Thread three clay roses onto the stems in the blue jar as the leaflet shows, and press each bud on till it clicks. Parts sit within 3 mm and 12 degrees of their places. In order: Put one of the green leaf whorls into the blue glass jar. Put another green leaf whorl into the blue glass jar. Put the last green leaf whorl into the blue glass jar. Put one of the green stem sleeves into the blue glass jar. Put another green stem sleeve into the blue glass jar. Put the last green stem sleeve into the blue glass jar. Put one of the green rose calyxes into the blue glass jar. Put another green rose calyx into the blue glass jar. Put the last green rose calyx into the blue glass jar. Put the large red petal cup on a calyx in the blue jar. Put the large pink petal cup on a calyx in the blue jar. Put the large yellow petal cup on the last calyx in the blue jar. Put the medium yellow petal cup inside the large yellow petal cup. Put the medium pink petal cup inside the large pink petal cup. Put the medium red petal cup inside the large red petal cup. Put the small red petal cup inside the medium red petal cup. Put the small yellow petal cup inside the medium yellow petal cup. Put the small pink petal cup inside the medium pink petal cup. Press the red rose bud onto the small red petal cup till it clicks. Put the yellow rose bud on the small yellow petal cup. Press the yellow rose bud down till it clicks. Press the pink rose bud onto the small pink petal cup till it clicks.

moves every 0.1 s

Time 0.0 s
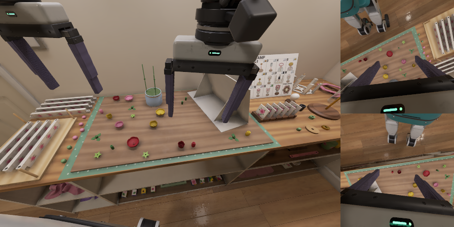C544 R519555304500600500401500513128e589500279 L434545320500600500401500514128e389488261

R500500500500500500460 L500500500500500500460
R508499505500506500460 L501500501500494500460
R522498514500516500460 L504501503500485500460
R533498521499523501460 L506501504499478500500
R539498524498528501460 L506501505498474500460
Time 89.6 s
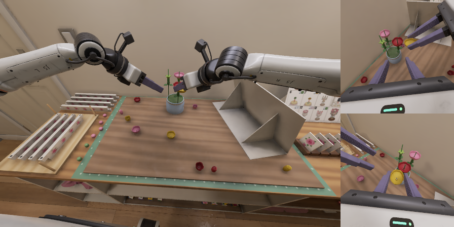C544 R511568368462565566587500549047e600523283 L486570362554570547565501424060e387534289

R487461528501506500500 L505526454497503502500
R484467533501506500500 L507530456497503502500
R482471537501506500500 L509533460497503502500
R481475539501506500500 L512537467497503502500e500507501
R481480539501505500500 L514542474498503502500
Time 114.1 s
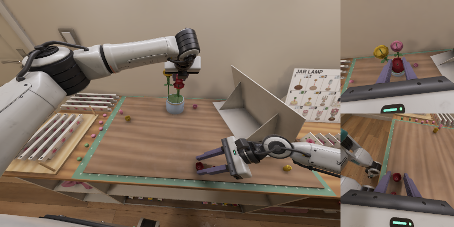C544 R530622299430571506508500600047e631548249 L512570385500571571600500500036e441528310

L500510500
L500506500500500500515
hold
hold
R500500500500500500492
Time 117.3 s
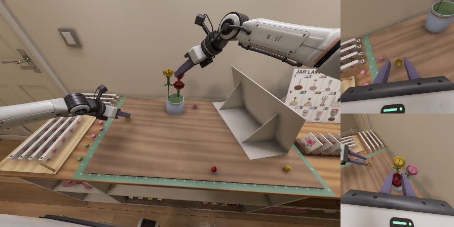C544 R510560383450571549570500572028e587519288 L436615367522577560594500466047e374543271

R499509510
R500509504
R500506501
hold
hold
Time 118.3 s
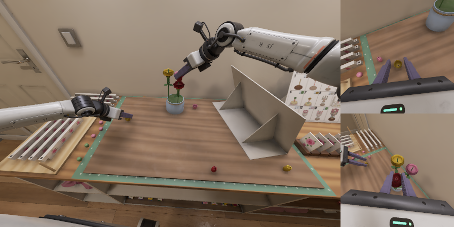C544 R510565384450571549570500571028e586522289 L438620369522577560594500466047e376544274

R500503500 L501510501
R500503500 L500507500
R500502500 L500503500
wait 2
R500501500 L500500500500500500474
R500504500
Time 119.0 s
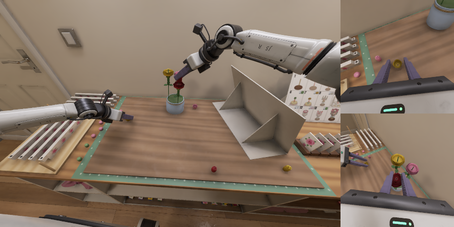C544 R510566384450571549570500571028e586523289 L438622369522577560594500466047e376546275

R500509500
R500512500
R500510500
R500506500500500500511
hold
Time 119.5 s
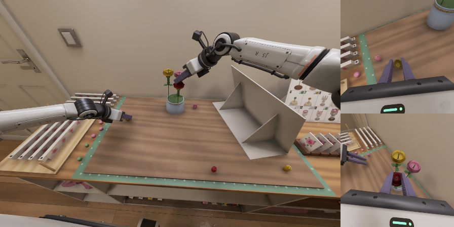C544 R509571384450571550570500571028e586525289 L438622369522577560594500466028e376546275

L500500500500500500492
hold
hold
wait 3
R505494495 L500491500
R510489491500501500500 L500481500
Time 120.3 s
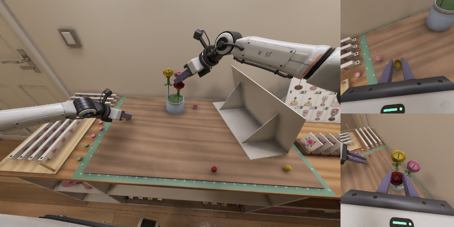C544 R511569383450571550571500571039e588524288 L438619369522577560594500466028e376545275

R520490489501503500500 L503470501
R527498490501506500508 L508463503
R533514497501510501500 L514458506
R535530504501513501500 L521455509e509485515
R534538508502515501500 L525455511
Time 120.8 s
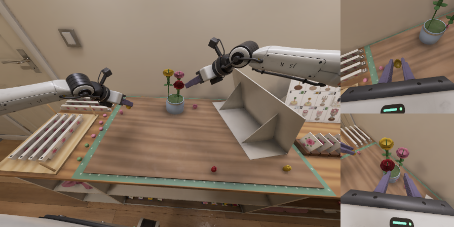C544 R528576382459569560582499557047e600522282 L445597373522577560594500466028e377539277

R532540509502517501500 L526456512
R529542511502518502500 L526457512
R525543513502517502500 L527457513
R519545515502516501500 L529458513
R512544517502515500500e484526512 L530459514
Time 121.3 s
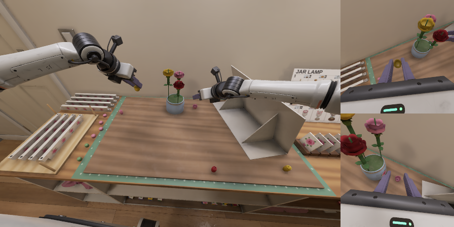C544 R541601389479566572596500529047e600530283 L461573380522577560594500466028e388531289

R505539517502512501500 L532462515e529479521
R500532516502509501500 L534464515501500500500
R499523513501505500500 L537467516
R499515508 L540471517
R500507504 L542475519
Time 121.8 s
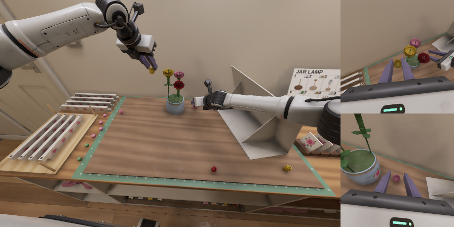C544 R541614396486564575598500518047e591542288 L481555389522577560594500466028e407521301

L543479519
L539485517
R499500500 L533490515
L520500511
L509509505
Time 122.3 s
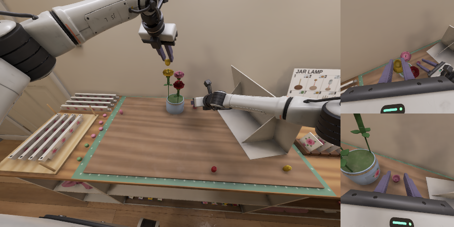C544 R541615396486564575598500518047e591542288 L498550397521577560594500466028e429517307

L502510502
L500506500
hold
hold
hold
R500506503 L499502501
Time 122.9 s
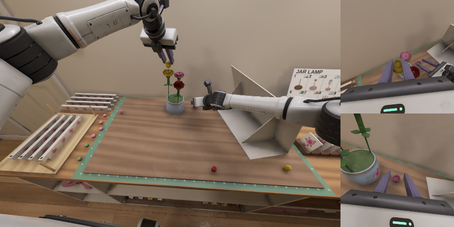C544 R541615396486564575598500518047e591542288 L498553397522576561594500466028e429519308

R499511506 L500503501
R498513506 L500504500
R500512504 L500504500
R500509501 L500504500
R500506500 L500504500
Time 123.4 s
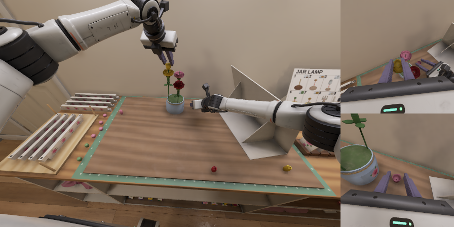C544 R541621398486564575598500518047e587547289 L498555397522576561594500466028e429520308

hold
hold
hold
R500500500500501500474 L500501500
L500503500
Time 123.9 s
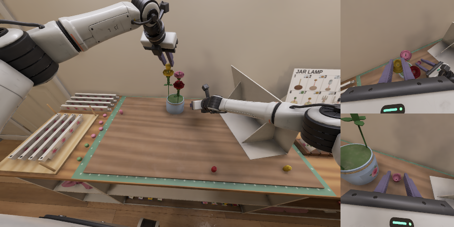C544 R541622398487564576598500517047e587547289 L498556397522576561594500466028e428520308

L500508500
L500512500
L500511500
L500507500500500500511
hold
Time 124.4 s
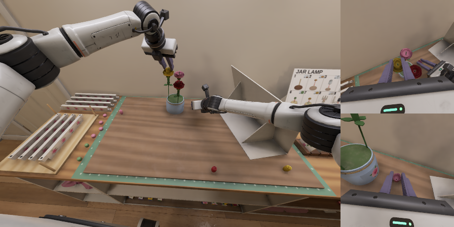C544 R541622398487564576598500517028e587548289 L498560397522576561594500466028e427522308

hold
R501500500500500500492
hold
hold
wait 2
R500492501 L498493495
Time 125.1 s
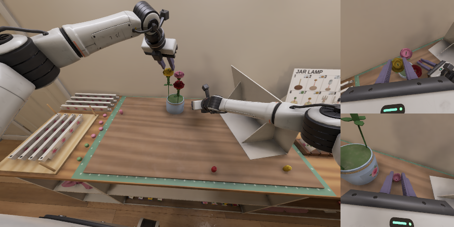C544 R541622398487564576598500517028e587548289 L498560397522576561594500466039e427522308

R500481501 L496487488500501500495
R499470499500499500500e506479500 L498486477500503500500
R499463499500498500500e507472499 L503491467499505500500
R500456500499498500500 L510503460499508500500
R500451500499497500500 L516515456499511500500
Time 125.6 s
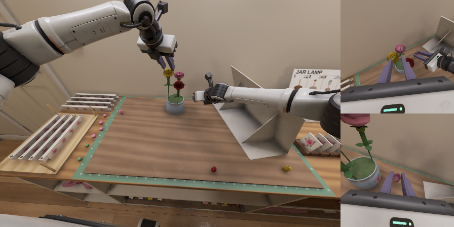C544 R541604398485564575598500519028e591536289 L500556383526576559591500459034e418520305

R499450500500497500500 L519523456499513500500
R499449500500497500500 L521525457499514500500e487509497
R497449501500497500500 L521527457499515500500e491509498
R494449502500496500500 L521526457499516500500e492512499
R489451504500496500500 L521526457499516500500e494513500
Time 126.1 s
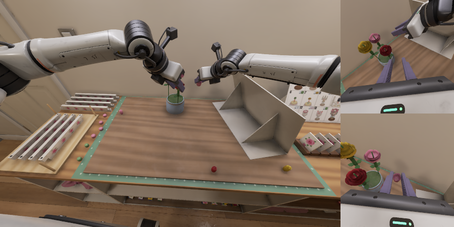C544 R539575398480564574597500526028e593522286 L511569358541577550577500436034e412525304

R483453506500496500500 L521527457499516500500e495512500
R474459509500497500500 L521527458500517500500
R466465512500497500500 L521526458500517500500
R460473514501497500500 L520526457499517500500
R458482514501498500500 L520526457499517500500
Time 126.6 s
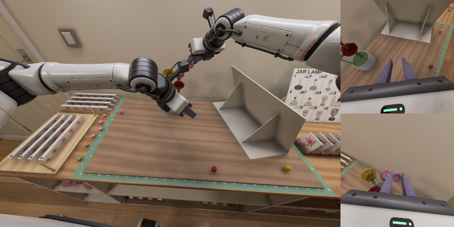C544 R523554403475565572595500532028e578517290 L523584334554577534553500415034e411533305

R465497512501498500500 L521526458500517500500
R475510509 L521526457500516499500e510514505
R488515506 L521526457499515499500e513511504
R496516502 L520526458499514500500e517513505
R500511500 L520528459500513500500
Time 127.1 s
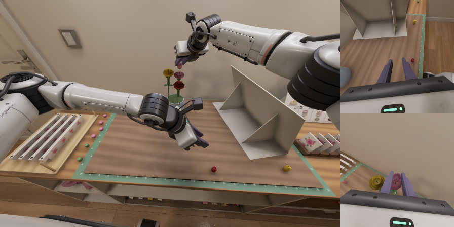C544 R511558407474564572594500534028e565521293 L535599311562577516525500403034e418541308

R501506500 L520528462500512500500
L519526469500510500500
L516525479500507500500
L512521490
L508515497499501500500
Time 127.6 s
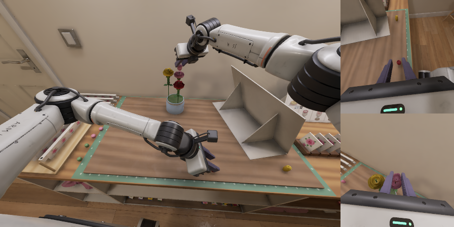C544 R512560407474564572594500534028e565522293 L545613296564577506509500400034e429551309

L504509500
hold
hold
hold
R500502499 L504506500
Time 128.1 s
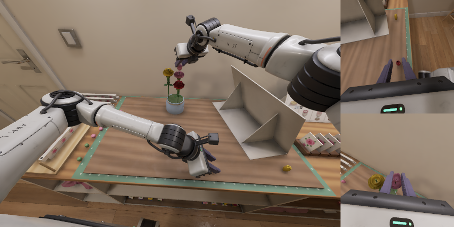C544 R512560407474564572594500534028e566522293 L546615296564577506509500400034e430553309

R500504499 L508513499e509506500
R500504499 L508515499
R500504499 L505514500
R500504500 L501511499
R500504500 L500507500
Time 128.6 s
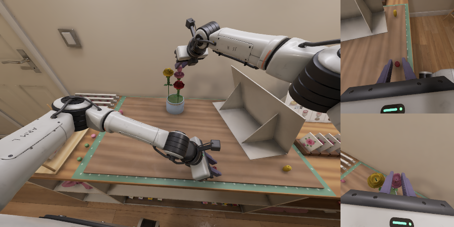C544 R512562407474564572594500534028e567522293 L549623296564577505509500400034e433557308

L500504501
hold
R500500500
hold
L500500500500500500478
R500501500
R500503500
R500508500
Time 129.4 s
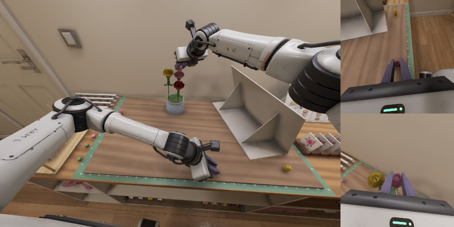C544 R512563407474564572594500534028e567523293 L549623296564577506509500400018e433557308

R500512500
R500510500
R500506500500500500511
R500503499
hold
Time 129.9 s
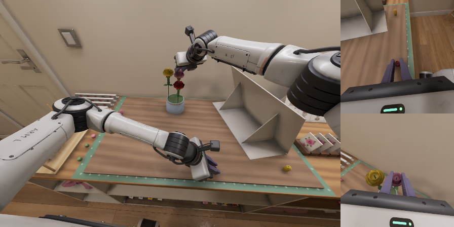C544 R512567407474564572594500534028e568524293 L549623296564577506509500400018e433557308

hold
hold
hold
R503494494 L500491500
R506488486500500500495 L499481501
R508480478500499500500 L498472505500499500500
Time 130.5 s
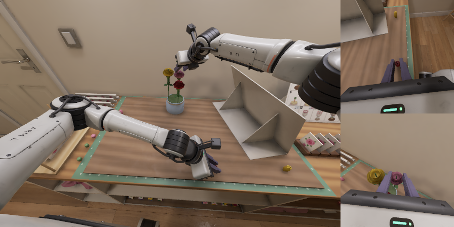C544 R513565404474564573594500534039e572521292 L549619296564577506509500400018e433555309

R510477472499498500500e531474486 L495467512500497500500e493476504
R518477466499497500500 L491466524500496500500e487471503
R526479462499496500500 L487468535500495500500e484476500
R533486463499496500500 L485470540500493500500e482481498
R538491468499496500500 L484473543500492500500e482481498
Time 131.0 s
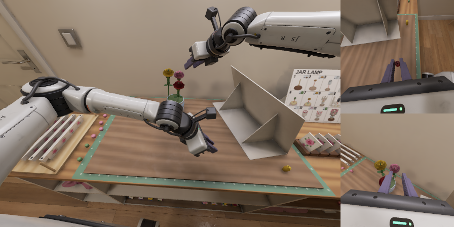C544 R525554385470564571592500539034e595510281 L543602311563577511518500402018e425543309

R543491480499495500500e540506475 L484474544500493500500
R547487493499495500500 L483475544500492500500
R548483503499495500500 L483475544501491500500
R548486508499495500500 L483477543500491500500
R549491502500495500500 L483475544500492500500
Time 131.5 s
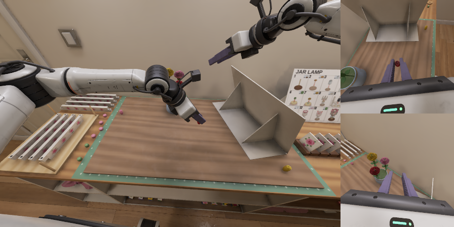C544 R551546382464564568588500547034e611514271 L533587335561576521534499406018e418534307

R549497492500495500500 L483475544500492500500
R548503483500495500500 L483475544501491500500
R546507478500495500500 L483476544501491501500
R544511474500495500500 L483475544500492500500
R542512471500495500500 L483476543500492500500
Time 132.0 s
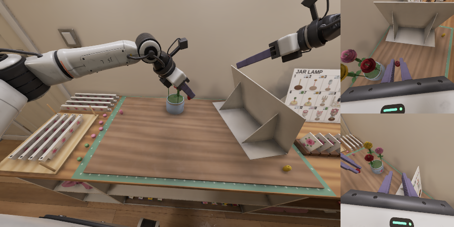C544 R577548373458564564583500555034e625523259 L523573360557577530548499412018e417530307

R541512471499494500500e518510471 L483476543501493500500
R541513470499494500500 L484477542501494500500
R542513471500495500500 L485481539501495500500
R541514470499495499500 L488487533501496500500
R541513470499494500500 L492498521500497500500
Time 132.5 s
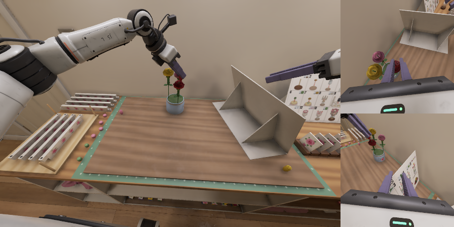C544 R601555356452564559577500563034e634529243 L514562382553577536556499417018e423526308

R541513471500494500500 L496507510
R540515470500495500500 L499508504
R537518468499495500500 L499505501
R532522466499494500500
R527527465499495500500 L500501500
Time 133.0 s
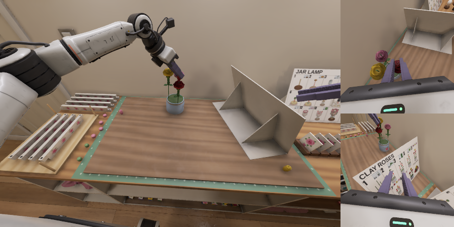C544 R622564339445564554570500571034e637534232 L513565384553576537558499418018e424528308

R520532465500495500500
R514536464500495499500
R506539465499495499500
R499541466499495500500
R495541468500496500500
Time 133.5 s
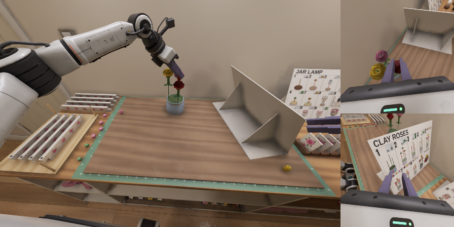C544 R629585319441564548563500578034e639539218 L513565384553576537557499418018e424528308

R493542469500496500500
R492542469499496500500
R492541470499497500500
R493536473500497500500
R494530477
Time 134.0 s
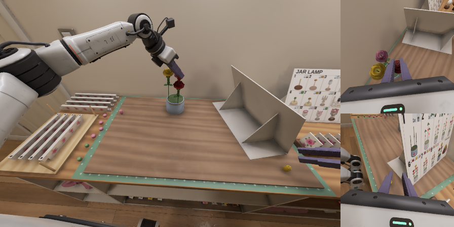C544 R625607303438564544558500582034e638539208 L513565384553576537558499418018e424528309

R496522484
R497514489499499500500
R498507494
hold
R500500500500500500500
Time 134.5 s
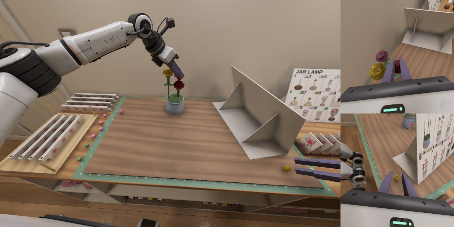C544 R623614297437564543557500582034e638539206 L513565384553576537558499418018e424528308

hold
R500501501
R497507503 L500502500
R495513504 L500504500
R495515504 L500505501
R497515502 L500504501
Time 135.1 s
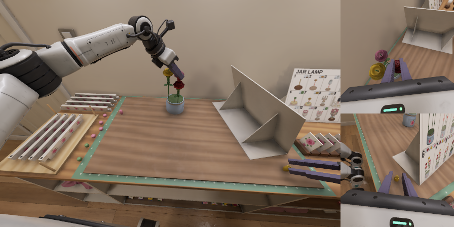C544 R621620299437564543557500582034e638540208 L513566384553577537558499418018e424528309

R499512501 L500504500
R500508501 L500504500
L500502500
hold
hold
L500502500
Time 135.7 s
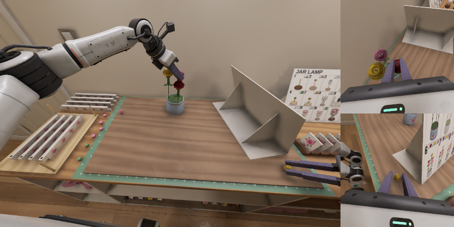C544 R621623299437564543557500582034e638541210 L513568384553577537558499418018e424529309

R500500500 L500504500500500500510
L500504500500500500505
hold
hold
hold
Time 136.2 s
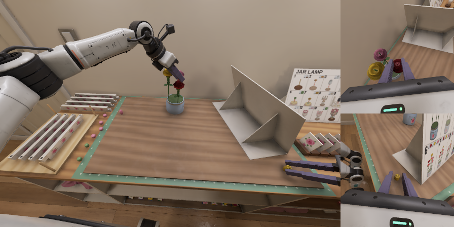C544 R621623299437564543557500582034e638541210 L513569384553576537558499418028e424530309

hold
L500500500500500500487
hold
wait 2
L500501500500500500493
L500502500
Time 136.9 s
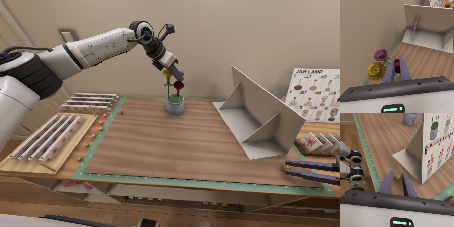C544 R621623299437564543557500582034e638541210 L513569384553576537558499418017e424530309

L500505500
L500508500
L499511499500500501500
L499515499
L499518500
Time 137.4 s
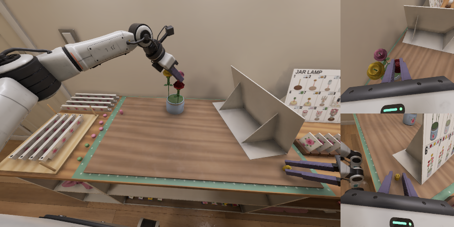C544 R621623299437564544557500582034e638541211 L513569385554575539558500418017e422531309

L499518500
hold
hold
R500501501500500500479 L500512500
L501506501
L501503501
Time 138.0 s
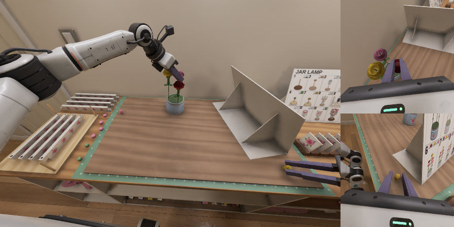C544 R621623299437564544557500582034e638541210 L513569385553576538558500418017e423530309

L501500501499500501510
hold
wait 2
R500500500500500500494
hold
hold
